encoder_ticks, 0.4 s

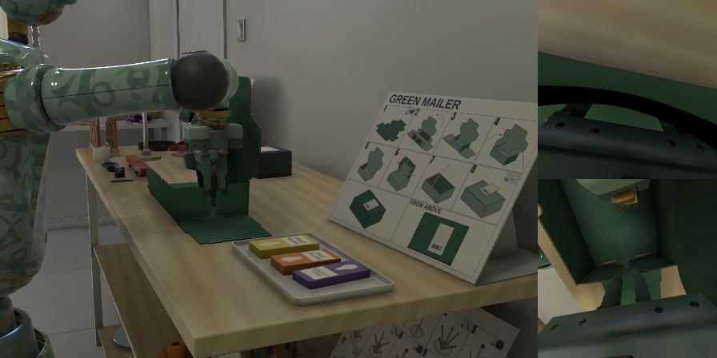R joints 114 33 -95 109 130 -106 19, 493 -117 80, 0 0 -100, 100 0 0, 20. L joints 106 19 -98 99 111 -97 109, 526 38 16, 14 0 -99, -3 -100 0, 96. Torso joints 186. Base. Camera 150 -1299 332, 36 91 -19, 93 -36 0
3342,2427,969,3286,3524,846,2262,20,3256,2264,937,3178,3310,941,3293,96,186,0,0,2048

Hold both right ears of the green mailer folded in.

3334,2427,967,3284,3519,849,2258,21,3271,2265,942,3178,3335,933,3289,96,185,0,0,2048
